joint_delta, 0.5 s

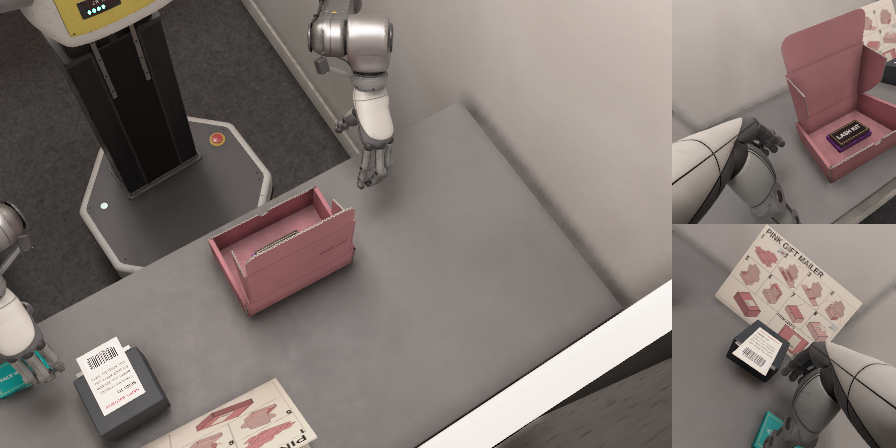R joints -7 33 3 131 24 -85 22, 468 -420 963, -1 0 -100, 100 -9 -1, 84, tips 10 1 134, 25 101 136, 6 101 136, -11 102 132. L joints 5 34 -17 136 33 -86 38, 488 219 988, -10 -26 -96, -98 16 6, 104, tips 9 10 133, 25 -112 135, 6 -112 136, -12 -113 132. Torso joints 853. Base. Camera 958 -236 2170, -29 27 -92, 59 80 5

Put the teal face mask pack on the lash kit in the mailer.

R478498567478509512426499t500500500i500500500m500500500r500500500 L501500500500500499500500t500500500i500500500m500500500r500500500 B500500500
